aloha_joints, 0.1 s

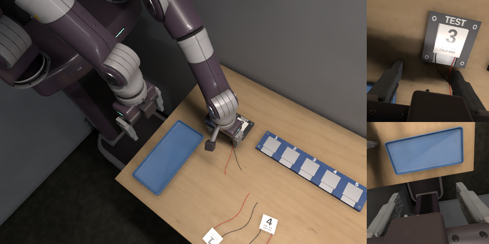R joints -14 11 33 101 0 35 15, 401 -102 199, 0 0 -100, 0 -100 0, 94. L joints -18 68 15 57 -7 42 114, 549 53 16, 0 9 -100, 100 0 0, 85. Torso joints 814. Camera 732 -261 806, -36 31 -88, 78 61 -10
[-0.310, 1.185, 0.257, 0.996, -0.130, 0.730, 1.983, 0.90, -0.252, 0.194, 0.571, 1.760, -0.001, 0.617, 0.254, 1.00, 0.814]

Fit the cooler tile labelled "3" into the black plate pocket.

[-0.313, 1.153, 0.270, 1.026, -0.132, 0.719, 1.988, 0.90, -0.253, 0.193, 0.571, 1.761, -0.001, 0.616, 0.254, 1.00, 0.814]
